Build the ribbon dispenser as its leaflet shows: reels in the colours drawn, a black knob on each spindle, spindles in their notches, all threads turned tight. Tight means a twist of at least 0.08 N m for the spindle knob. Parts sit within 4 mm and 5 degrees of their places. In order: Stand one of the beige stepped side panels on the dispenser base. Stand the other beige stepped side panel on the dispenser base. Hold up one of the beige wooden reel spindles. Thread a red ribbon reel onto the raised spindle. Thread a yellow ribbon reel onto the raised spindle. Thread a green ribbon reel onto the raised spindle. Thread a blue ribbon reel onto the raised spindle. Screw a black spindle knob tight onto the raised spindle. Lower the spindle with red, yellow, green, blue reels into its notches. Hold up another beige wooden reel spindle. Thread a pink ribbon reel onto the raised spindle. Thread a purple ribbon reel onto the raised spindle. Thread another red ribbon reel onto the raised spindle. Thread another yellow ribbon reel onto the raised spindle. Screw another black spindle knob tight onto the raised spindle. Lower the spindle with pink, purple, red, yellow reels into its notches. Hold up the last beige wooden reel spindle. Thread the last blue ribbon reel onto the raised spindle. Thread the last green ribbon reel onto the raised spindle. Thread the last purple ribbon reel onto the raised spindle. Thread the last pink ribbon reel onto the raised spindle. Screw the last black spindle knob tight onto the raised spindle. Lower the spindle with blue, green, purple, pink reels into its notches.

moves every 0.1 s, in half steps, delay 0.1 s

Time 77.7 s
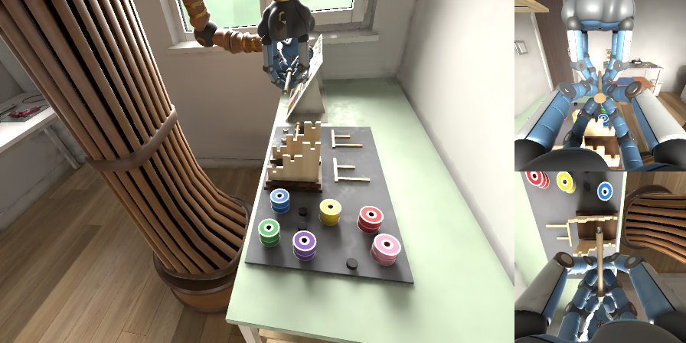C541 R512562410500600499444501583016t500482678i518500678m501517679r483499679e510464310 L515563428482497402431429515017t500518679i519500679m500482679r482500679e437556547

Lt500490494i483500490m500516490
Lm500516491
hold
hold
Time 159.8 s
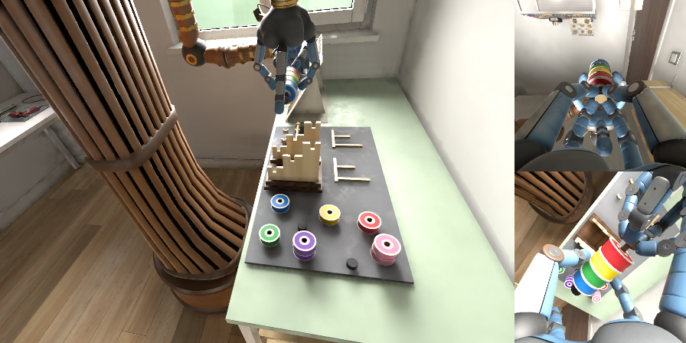C541 R512564409501600509598501478054t500463679i646500657m500537679r358500661e502474301 L516563429482498402569571486016t500519678i517500678m500483678r482500678e426567521

Rt500512495i490500508m500483493r506500505
Rt500512495i491500507r507500505
Ri494500504r505500504
Ri497500502r504500503
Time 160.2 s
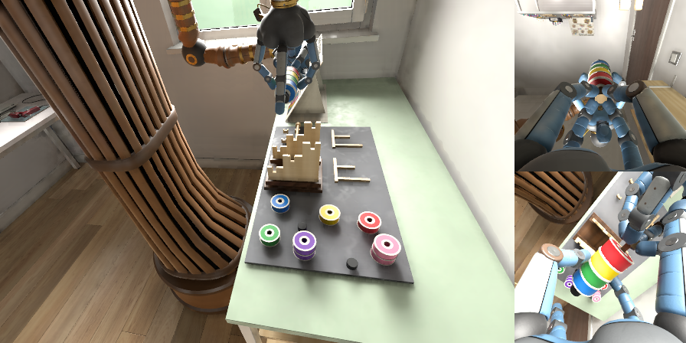C541 R512564409501600509598501478052t500464678i632500669m500535678r367500668e502474301 L516563429482498402569571486016t500519678i517500678m500483678r482500678e426567521

Rr506500504
Rr503500502
Lt500492496i491500495m501510494r514502492
Rt500512495i502500498r501500501 Lt500499500i499500500m500501500r501500500
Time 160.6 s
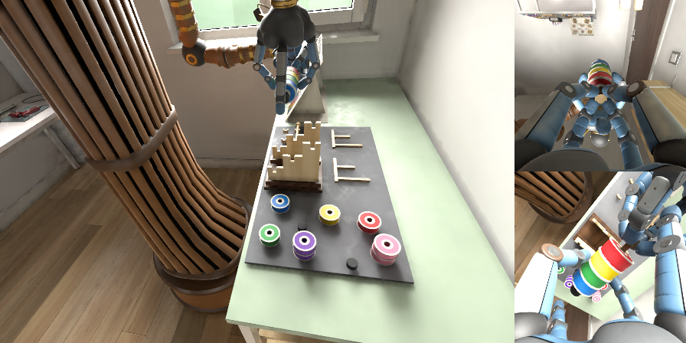C541 R512564409501600509598501478052t500464678i627500673m500535678r372500671e502474301 L516563429482498402569571486016t500519678i517500678m500483678r482500678e426567521

Lt500501500i501500500m500499500r499500500
Rr501500500 Lt500502500i501500500m500499500r499500500
Lt500502499i502500499m500498499r499500499
Lt500502499i502500499m500498499r498500499
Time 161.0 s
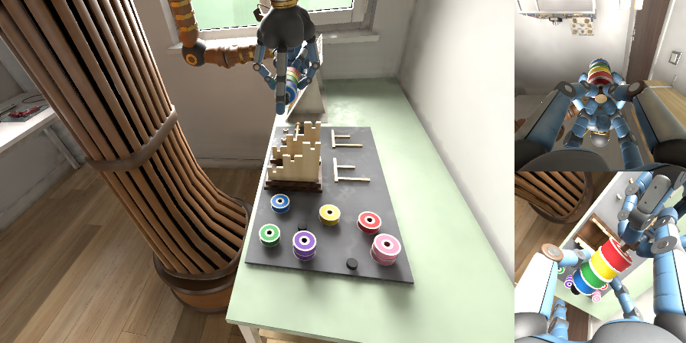C541 R512564409501600509598501478052t500464678i623500675m500535678r375500673e502474301 L516563429482498402569571486021t500521679i519500678m500481679r479500679e426567521

Lt500508500i510500500m500490500r491500499
Lt500513501i515500501m500485501r486500500
Lt500517501i519500501m500481501r482500501
Lt500518500i519500501m500481500r481500501
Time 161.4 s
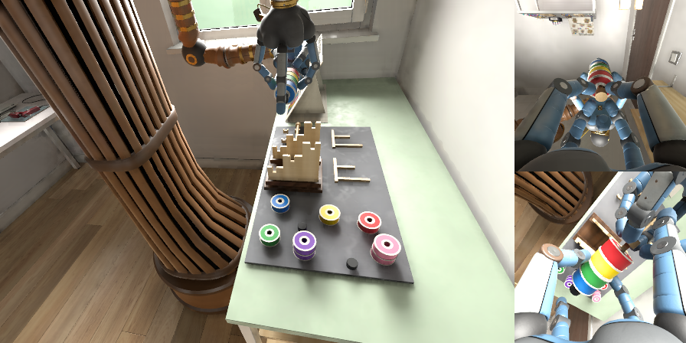C541 R512564409501600509598501478052t500464678i623500675m500535678r378500675e502475301 L516563429482498402569571486042t500531679i530500678m500470679r470500678e426567521

Lt500516500i517500501m500483500r483500501
Lt500510500r489500500
hold
hold
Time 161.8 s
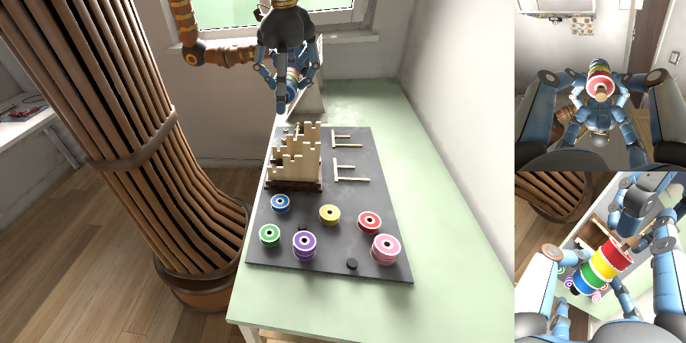C541 R512564409501600509598501478052t500464678i623500675m500535678r378500675e502475301 L516563429482498402569571486078t500549679i548500679m500452679r451500679e426567521

L500500512
L505500536e506498501
L507498558e506498503
L509498571e508500499
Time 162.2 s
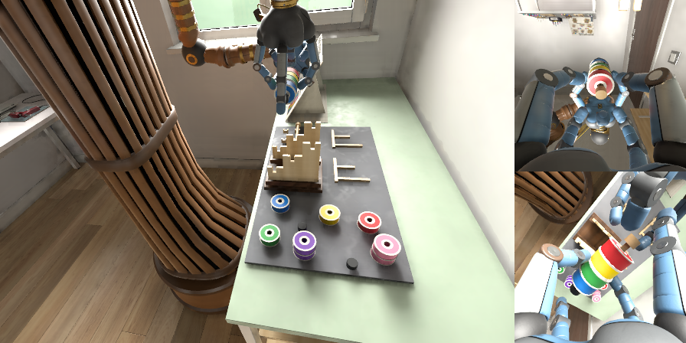C541 R512564409501600509598501478052t500464678i623500675m500535678r378500675e502474301 L517563434482498402569571486080t500550679i549500679m500451679r450500679e426566522

R490516501m501485495r493500496 L508500578e510502497
R478550501496498501500 L504500578e508500499
R468582500494498501500 L482504563503502522500e491492521
R462602499494500501500 L451508539512502563500e463480555
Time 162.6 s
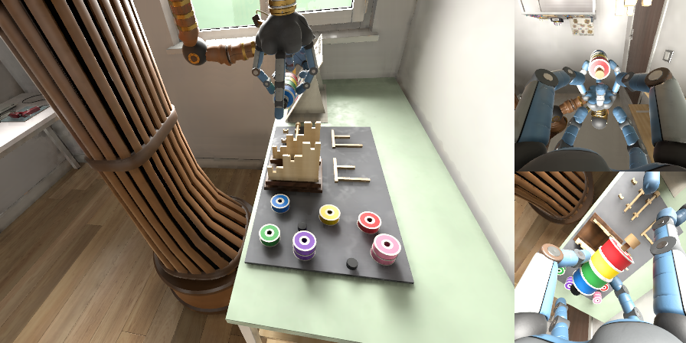C541 R509572409501600508598501479052t500464678i623500675m500536679r374500673e502481303 L518563451483498402568572486080t500550679i549500679m500451679r450500679e425565525

R458608499492500501500m500484493 L428510517518504592500e443468574
R458608499492498501500 L420508504517502601500e439460574
R468602500494500501500 L419510498517502599500e443456570
R480594499496500501500 L419512498519504598500e446454568
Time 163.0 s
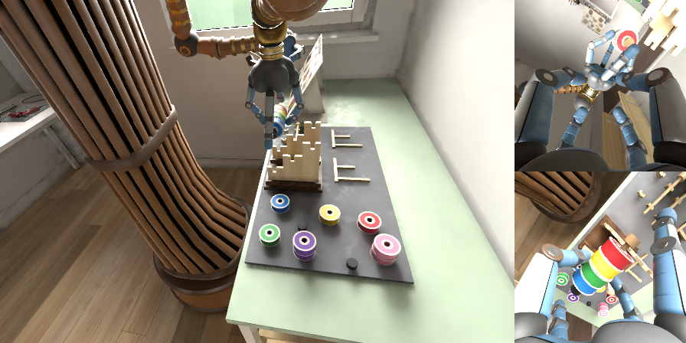C541 R501596409499600502598501479052t500464678i623500675m500536679r372500672e502495309 L503566454482498402506600497080t500550679i550500679m500451679r450500679e411556541

R492578497 L419512496519504600500e452452565
R499562496 L419510496519502600500e456448564
R502540498 L419510496519502598500e460444564
R500516498 L419510496519502598500e468442561
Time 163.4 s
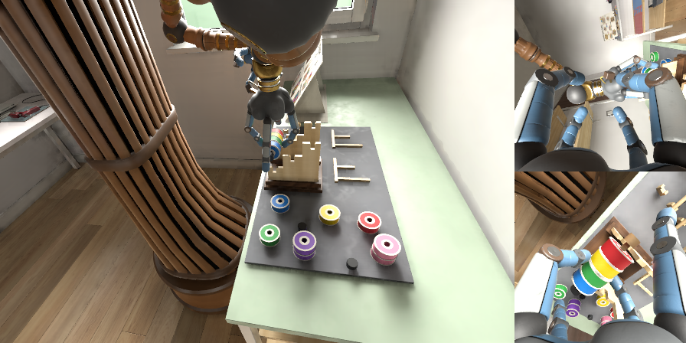C541 R500613409499600501598501479052t500464678i623500675m500536679r372500672e500503312 L486568454482499402435575511080t500550679i550500679m500451679r450500679e400544556

L423510498519502600500e477442557
L433510499519502600500e491446556
L453506498519502598500e511452555
L480502499519500598500e533462552
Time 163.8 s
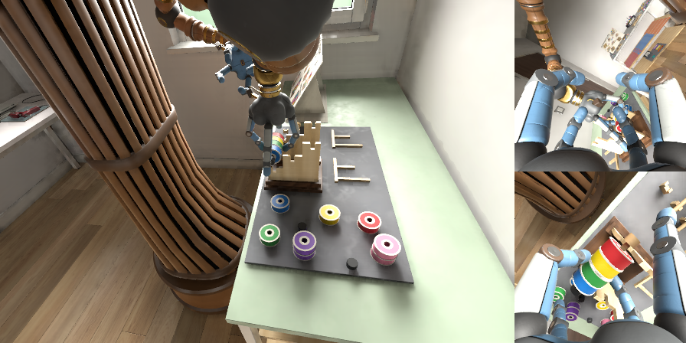C541 R500614409499600501598501479052t500464678i623500675m500536679r372500672e500503312 L470571453482500402402506518080t500550679i550500679m500451679r450500679e397532569

L496500499519500598500e547466550
L498500498519500598500e555464549
L498500498514500577500
L496498499507500535500
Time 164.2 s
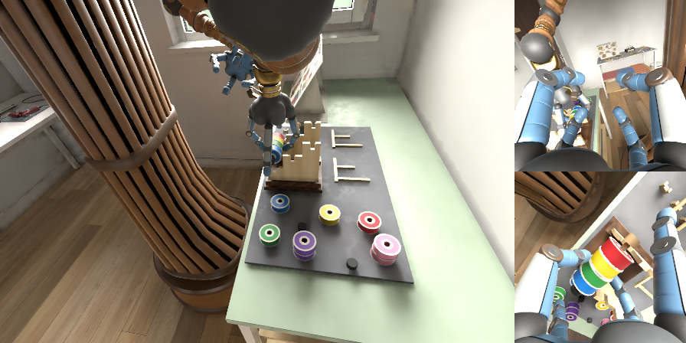C541 R500614409499600501598501479052t500464678i623500675m500536679r372500672e500503312 L469571453481500402425435514080t500550679i550500679m500451679r450500679e408525579

L496498499
Rm499484494
hold
hold
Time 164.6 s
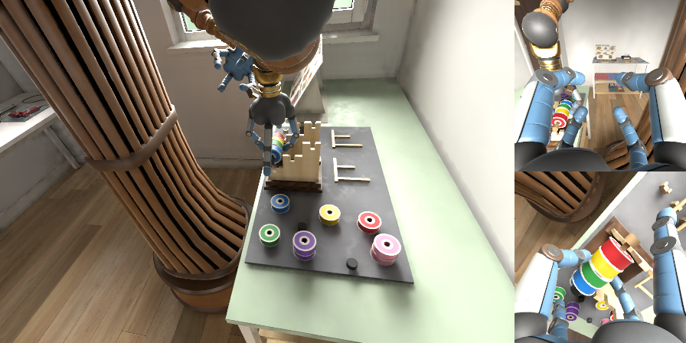C541 R500614409499600501598501479052t500464678i623500675m500536679r372500672e500503312 L469571453481500402431429513080t500550679i550500679m500451679r450500679e408524579

hold
R500498500 L499500496
L497500494
R500498498
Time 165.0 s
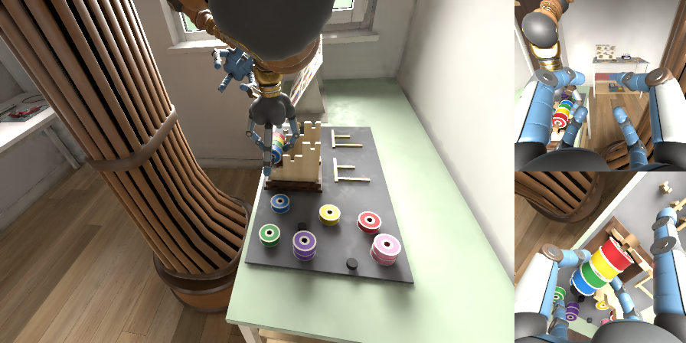C541 R500614409499600501598501479052t500464678i623500675m499536679r372500672e500503312 L469571453481500402431429513080t500550679i550500679m500451679r450500679e408525579

hold
R498498498
hold
R498504498502498500500
R500510498504498499500
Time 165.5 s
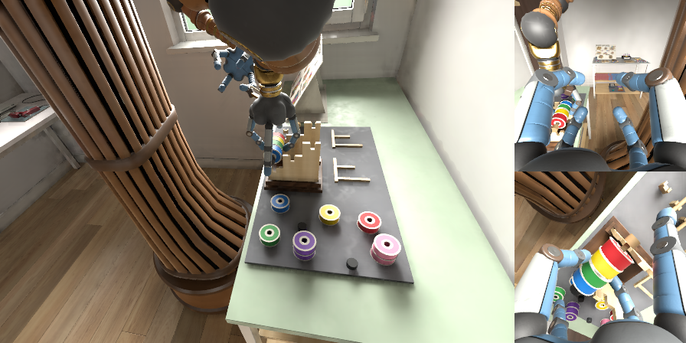C541 R500614409499600501598501480052t500464678i623500675m499536679r372500672e500503312 L469571453481500402431429513080t500550679i550500679m500451679r450500679e408525579

R500514498
R500516498
R500518498
R502518498
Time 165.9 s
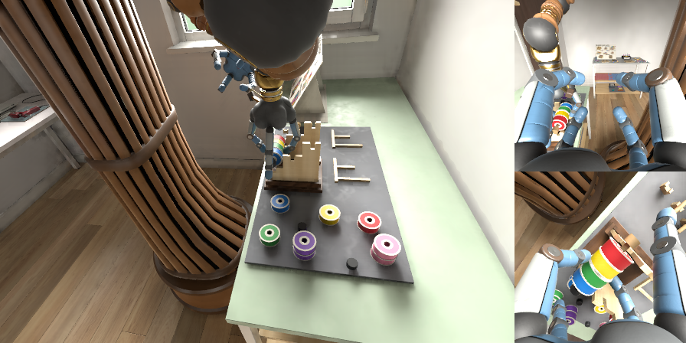C541 R501617409499600502598501480052t500464678i623500675m499536679r372500672e499505312 L469571453481500402430429513080t500550679i550500679m500451679r450500679e408525579

R502518498
R502520498e501504504
R500520498
R498520498
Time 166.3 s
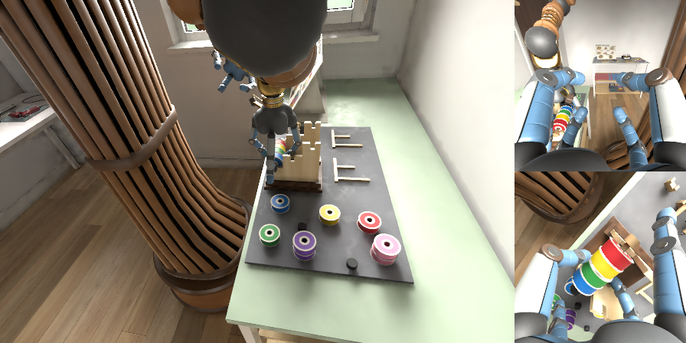C541 R501622408499600502598501480052t500464678i623500675m499536679r372500672e499507313 L469571453481500402430429513080t500550679i550500679m500451679r450500679e408525579

R498518498
R498516498
R498514498
R498510498
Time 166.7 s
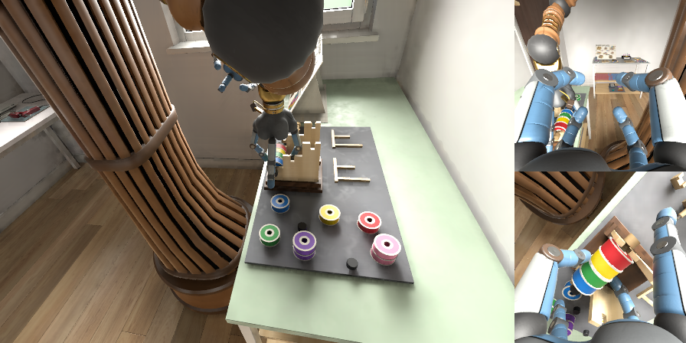C541 R501627409499600502598501480052t500464678i623500675m499536679r372500672e498510314 L469571453481500402431429513080t500550679i550500679m500451679r450500679e408525579

R498504498
hold
Rm501484493
hold
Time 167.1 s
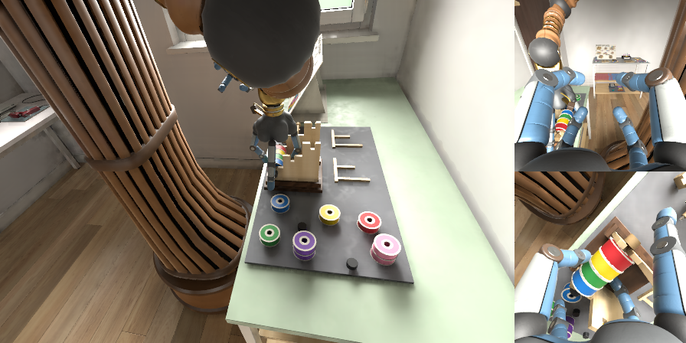C541 R501628409499600502598501480052t500464678i623500675m499536679r372500672e497510314 L469571453481500402430429513080t500550679i550500679m500451679r450500679e408525579

Rt500510496i506500497m501487495
Rt500504498i502500499m500495498
Rt500499500i499500500m500501500
Rt500499500
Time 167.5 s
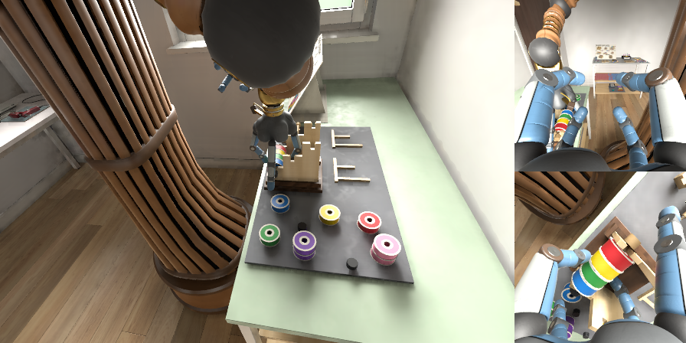C541 R501628408499600502598501480053t500464678i626500673m500536679r372500672e497510314 L469571453481500402431429513080t500550679i550500679m500451679r450500679e408525579

Rt500498500i498500501m500502500
Rt500498500m500502500
Rt500495500i507500496m500506500r495500497
Rt500489500i514500490m500511500r493500495
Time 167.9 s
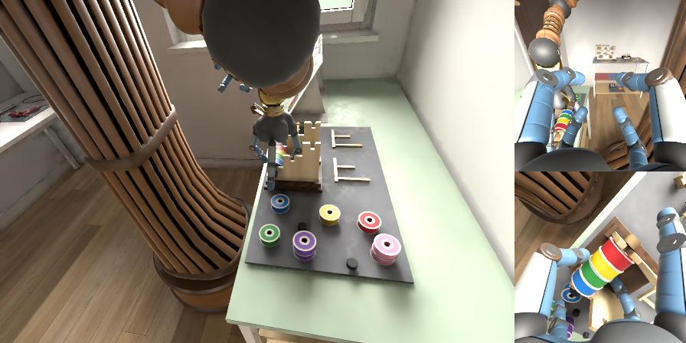C541 R501628408499600502598501480058t500461678i623500674m500539679r372500672e497510314 L469571453481500402431429513080t500550679i550500679m500451679r450500679e408525579

Ri517500488m500510500r486500490
Ri515500489m500507500r488500490
Ri510500492r492500494
Ri505500495r495500496
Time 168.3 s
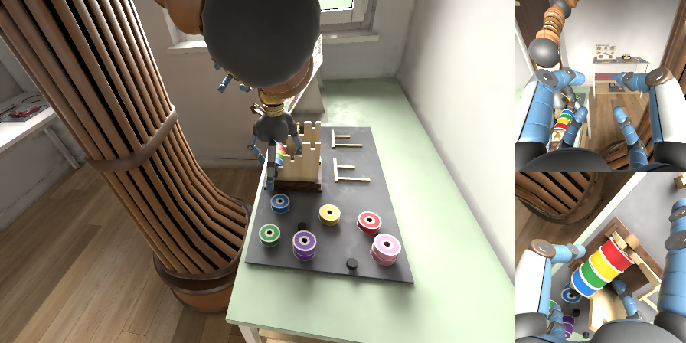C541 R501628408499600502598501480079t500451678i642500662m500549679r360500663e497510314 L469571453481500402431429513080t500550679i550500679m500451679r450500679e408525579

R498498498i503500497
R498482498i505500496r496500496
R500462498i505500496e509476491
R500434498r496500497e515462488
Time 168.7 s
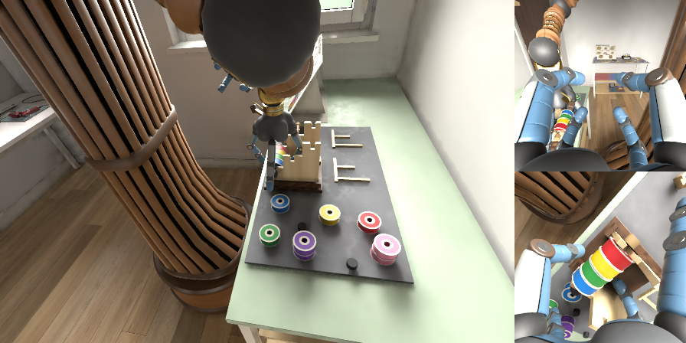C541 R501625408500600503598501480079t500450678i644500660m500549679r357500660e498508313 L469571453481500402431429513080t500550679i550500679m500451679r450500679e408525579

R498412498r495500496e519450487
R498396498498500500500r497500497
R498390500496500501500
R496398501i502500498r499500499e522442495
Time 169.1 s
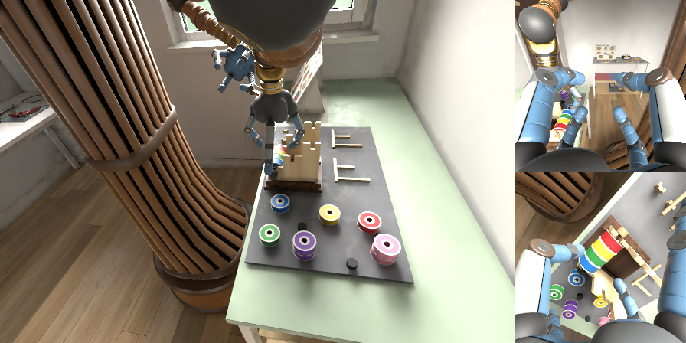C541 R501605408500600502598500480079t500450678i645500659m500549679r355500659e502496309 L469571453481500402431429513080t500550679i550500679m500451679r450500679e408525579

R496416501
R498450498498500502500
R498482498
Rr498500498
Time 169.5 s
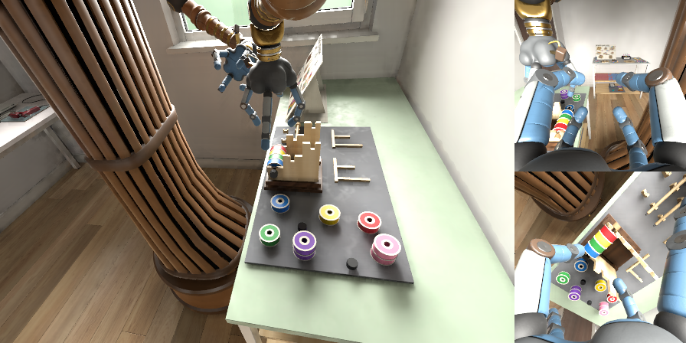C541 R501590408499600500598501480079t500450678i644500659m500550679r355500659e504489309 L469571453481500402431429513080t500550679i550500679m500451679r450500679e408525579

R498500498
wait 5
Rt500497502i501500499m500503501r499500499
Rt500484505i494500505m500516504r506500505
Rt500468505i482500512m500536504r518500512
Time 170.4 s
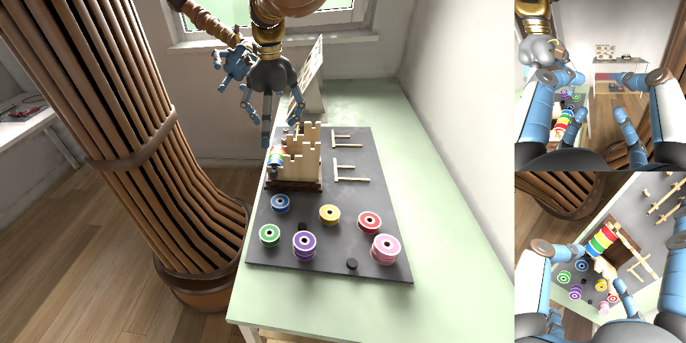C541 R501590408499600500598501480083t500448680i643500660m500551680r356500660e504489309 L469571453481500402431429513080t500550679i550500679m500451679r450500679e408525579

Rt500450500i476500515m500550500r524500515
Rt500459496i474500512m500543496r526500512
Rt500475495i485500505m500528495r515500505
Rt500488497
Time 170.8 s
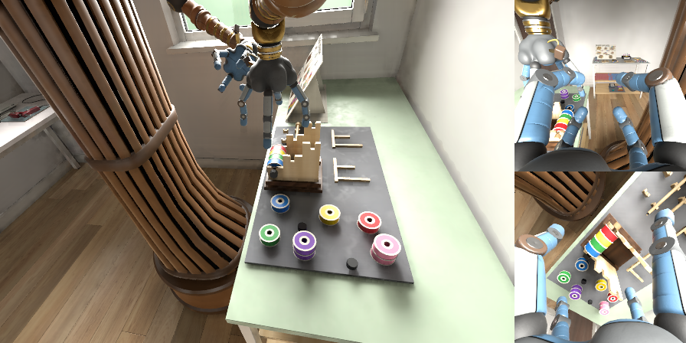C541 R501590408499600500598501480185t500397681i613500680m500602681r387500680e504489309 L469571453481500402430429513080t500550679i550500679m500451679r450500679e408525579

Rt500493498r501500499
Rt500496499
R498500498500498498500t500505500i498500500m500498500r502500500
R501500504500488498500t500515500i492500500m500493500r507500500
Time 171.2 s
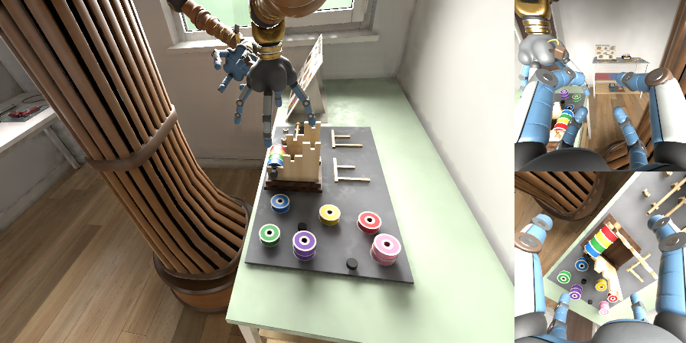C541 R501590408499600500598501480195t500388678i610500679m500610679r391500679e504489309 L469571453481500402431429513080t500550679i550500679m500451679r450500679e408525579

R504498514500474500500t500513500i487500500m500488500r512500500
R507498521500464500500t500509500i488500500m500489500r512500500
R509500525500458500500t500505500i488500500m500490500r511500500e531474536
R509500525500454500500t500505500i488500500m500490500r511500500e531472536
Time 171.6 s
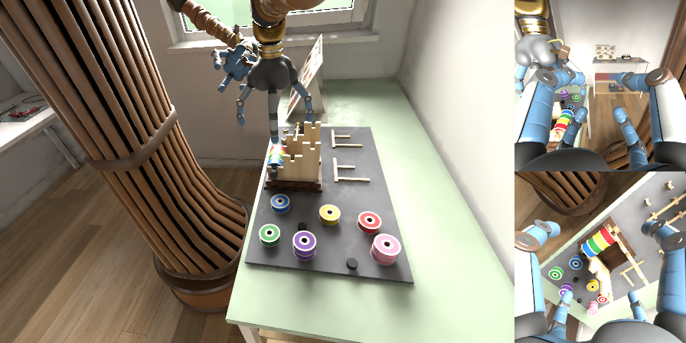C541 R503590412499600500600501502174t500404679i596500679m500597679r404500679e509486315 L469571453481500402430429513080t500550679i550500679m500451679r450500679e408525579

R509498525500454500500t500505500i488500500m500490500r511500500e529474539
R510498527500454500500t500506500i488500500m500490500r511500500e527478537
R512500529502454500500t500507500i488500500m500490500r512500500e525478539 L498498498
R510502529502454500500t500508500i488500500m500489500r512500500e524480541
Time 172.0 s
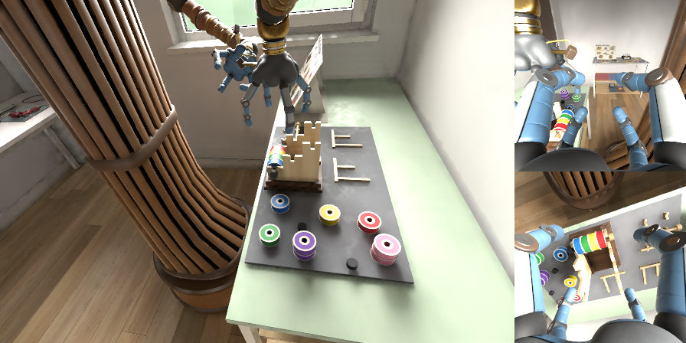C541 R505590418499600499593501538155t500411679i582500679m500585679r417500679e516480324 L469571453481500402431429513080t500550679i550500679m500451679r450500679e408525579

R512502531500454500500t500508500i488500500m500489500r512500500e524480545
R513502535500454500500t500509500i488500500m500489500r512500500e524480547
R513504537502454500500t500509500i488500500m500489500r512500500e520486548
R515504538502454500500t500509500i488500500m500489500r512500500e518488548
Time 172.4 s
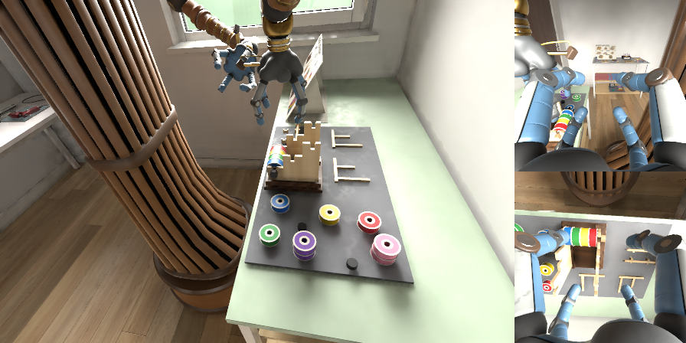C541 R509591426499600499573501568131t500422679i567500679m500572679r431500679e521476334 L469571453481500402431429513080t500550679i550500679m500451679r450500679e408525579

R517506540500456500500t500509500i488500500m500488500r512500500e519488554
R516508542500454498500t500511500i488500500m500488500r512500500e519488554
R516508542502454500500t500512500i488500500m500487500r512500500e515492553
R516508542502454500500t500512500i488500500m500487500r513500500e513494551
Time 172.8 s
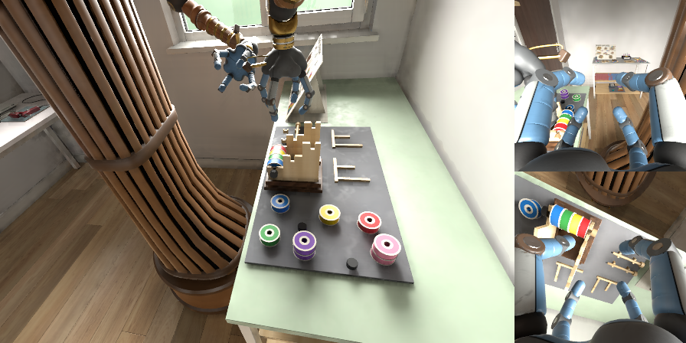C541 R513593436500600499545501590105t500434679i553500679m500558679r446500679e525473346 L469571453481500402431429513080t500550679i550500679m500451679r450500679e408525579

R518506542500454498500t500512500i488500500m500487500r512500500e511496555
R518506542500454498500t500513500i488500500m500487500r513500500e511494551
R518508544502454500500t500513500i488500500m500486500r513500500e509494551
R516512542502454500500t500513500i487500500m500486500r513500500
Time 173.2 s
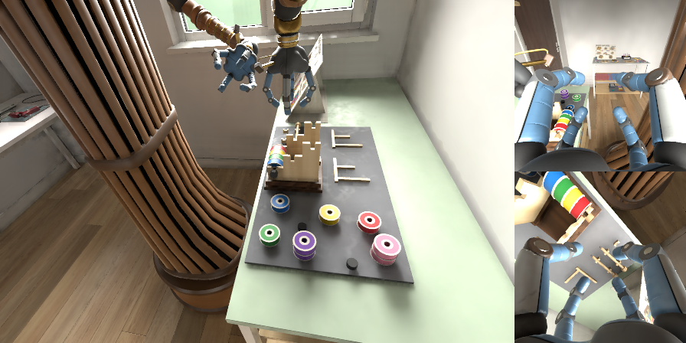C541 R517595445500600499510501599073t500450679i539500679m500543680r460500679e527472358 L469571453481500402431429513080t500550679i550500679m500451679r450500679e408525579

R516514542502454500500t500513500i489500500m500486500r512500500
R516526542500454500500t500513499i494500499m500493499r506500499
R518538542500456498500t500513499i496500499m500493499r505500499e500522559
R513556537502460498500t500502499i496500498m500495498r505500498e497528553
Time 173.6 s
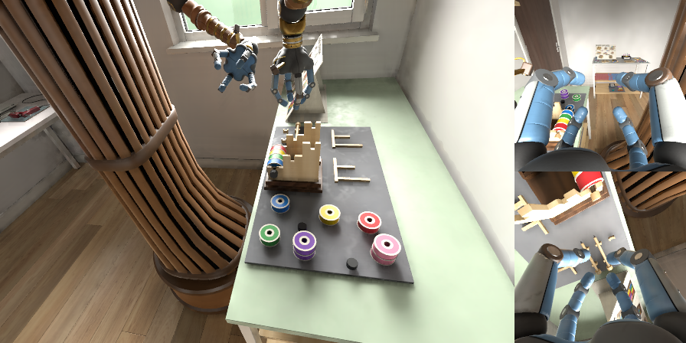C541 R521600455499600499475501597043t500467679i527500679m500529679r473500679e528475369 L469571453481500402430429513080t500550679i550500679m500451679r450500679e408525579

R510570531502464500500t500502498i491500496m500489496r509500496e492544547
R509578523502472500500t500502500i499500500m500499500r500500501e489552540
R506580515502478498500t500503501e486552534
R504572512502482498500r496500502e486548530
